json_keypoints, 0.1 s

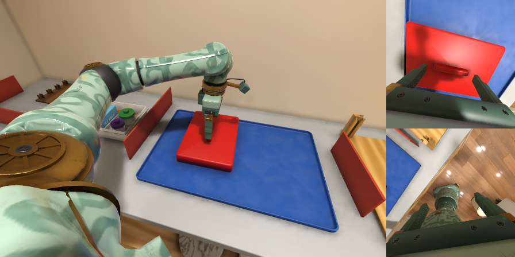R 383 -151 293, 0 0 -100, 0 -100 0, 110. L 491 404 76, 0 -1 -100, -80 -60 1, 110. Base. Head 52 40. Camera 144 67 461, 48 60 -64, 78 -62 0
{"right": {"points": [382.9, -151.4, 413.0, 382.7, -86.4, 293.0, 382.7, -216.4, 293.0]}, "left": {"points": [491.3, 406.0, 195.9, 438.8, 365.2, 76.7, 542.6, 443.5, 75.2]}, "base": [0.0, 0.0, 0.000], "head": [0.899, 0.700]}

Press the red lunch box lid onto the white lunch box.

{"right": {"points": [382.9, -151.5, 412.9, 382.8, -86.5, 292.9, 382.8, -216.5, 292.9]}, "left": {"points": [491.0, 405.4, 178.4, 438.6, 364.6, 59.1, 542.5, 442.8, 57.7]}, "base": [0.2, 0.0, 0.000]}
